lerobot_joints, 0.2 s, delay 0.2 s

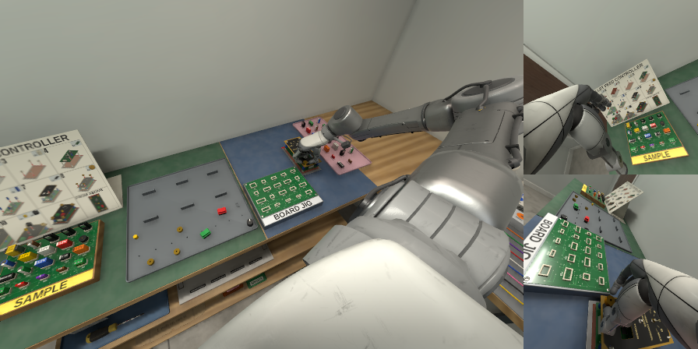R joints -1 94 -40 88 -30 38 86, 443 -560 59, 0 0 -100, 68 74 0, 14, tips 16 29 122, 18 72 124, 7 47 80, -11 43 71. L joints 52 73 -16 126 73 -100 54, 579 344 418, 0 0 -100, -100 0 0, 104, tips 9 10 133, 25 -112 135, 6 -113 135, -11 -113 131. Torso joints 819. Base. Head -39 48. Camera 114 -51 635, 51 -42 -75, -63 -77 0
{"right_j1.pos": -0.7, "right_j2.pos": 94.3, "right_j3.pos": -40.2, "right_j4.pos": 87.5, "right_j5.pos": -29.7, "right_j6.pos": 38.1, "right_j7.pos": 86.1, "right_grip.pos": 14, "right_thumb_x.pos": 16.2, "right_thumb_y.pos": 29.3, "right_thumb_z.pos": 122.4, "right_index_x.pos": 17.9, "right_index_y.pos": 72.3, "right_index_z.pos": 123.8, "right_middle_x.pos": 6.8, "right_middle_y.pos": 46.8, "right_middle_z.pos": 80.1, "right_ring_x.pos": -10.7, "right_ring_y.pos": 43.0, "right_ring_z.pos": 71.1, "left_j1.pos": 52.3, "left_j2.pos": 73.0, "left_j3.pos": -15.9, "left_j4.pos": 126.0, "left_j5.pos": 73.2, "left_j6.pos": -100.2, "left_j7.pos": 53.7, "left_grip.pos": 100, "left_thumb_x.pos": 8.8, "left_thumb_y.pos": 9.9, "left_thumb_z.pos": 133.1, "left_index_x.pos": 24.9, "left_index_y.pos": -112.5, "left_index_z.pos": 134.8, "left_middle_x.pos": 6.5, "left_middle_y.pos": -112.6, "left_middle_z.pos": 135.3, "left_ring_x.pos": -11.4, "left_ring_y.pos": -113.3, "left_ring_z.pos": 131.3, "t1.pos": 819.0, "forward.pos": 0.0, "left.pos": 0.0, "turn_left.pos": 0.0, "pan.pos": -39.3, "tilt.pos": 48.3}

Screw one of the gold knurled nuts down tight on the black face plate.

{"right_j1.pos": 22.2, "right_j2.pos": 83.2, "right_j3.pos": -48.5, "right_j4.pos": 67.4, "right_j5.pos": -49.9, "right_j6.pos": 80.6, "right_j7.pos": 56.7, "right_grip.pos": 14, "right_thumb_x.pos": 15.7, "right_thumb_y.pos": 28.9, "right_thumb_z.pos": 122.6, "right_index_x.pos": 18.2, "right_index_y.pos": 71.4, "right_index_z.pos": 123.8, "right_middle_x.pos": 6.5, "right_middle_y.pos": 47.1, "right_middle_z.pos": 80.6, "right_ring_x.pos": -10.7, "right_ring_y.pos": 43.0, "right_ring_z.pos": 71.2, "left_j1.pos": 52.2, "left_j2.pos": 73.1, "left_j3.pos": -15.8, "left_j4.pos": 126.1, "left_j5.pos": 73.3, "left_j6.pos": -100.2, "left_j7.pos": 53.7, "left_grip.pos": 100, "left_thumb_x.pos": 8.8, "left_thumb_y.pos": 9.9, "left_thumb_z.pos": 133.1, "left_index_x.pos": 24.9, "left_index_y.pos": -112.5, "left_index_z.pos": 134.8, "left_middle_x.pos": 6.5, "left_middle_y.pos": -112.6, "left_middle_z.pos": 135.3, "left_ring_x.pos": -11.4, "left_ring_y.pos": -113.3, "left_ring_z.pos": 131.3, "t1.pos": 819.0, "forward.pos": 0.0, "left.pos": 0.0, "turn_left.pos": 0.0, "pan.pos": -39.2, "tilt.pos": 48.3}
